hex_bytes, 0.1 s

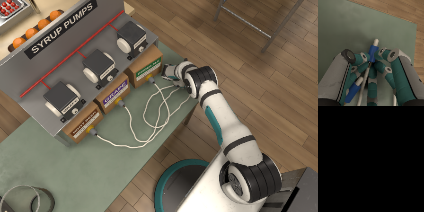R 225 1303 695, 51 82 25, 18 18 -97, 15, tips 0 -17 147, 22 -7 148, 9 12 147, -5 13 146, -12 -7 146. Base. Camera 1321, 4 93 38, 100 -4 0

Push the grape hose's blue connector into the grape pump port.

800800800800800800FFF800800800800800800800800800800800800800800800800800800
